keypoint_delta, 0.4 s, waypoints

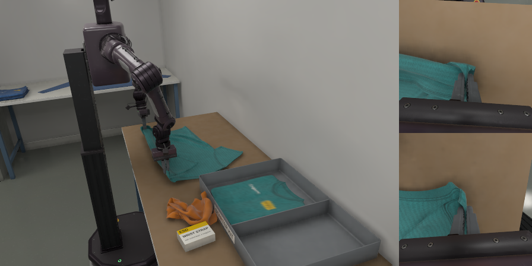R -200 781 1343, 1 100 0, -95 1 -32, 4. L -390 780 1902, 7 98 -20, -32 21 92, 4. Base. Camera 1645, -2 40 92, 100 5 0

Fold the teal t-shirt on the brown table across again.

R466528489495500498503500501 L467528489499499495496501503 B500500500
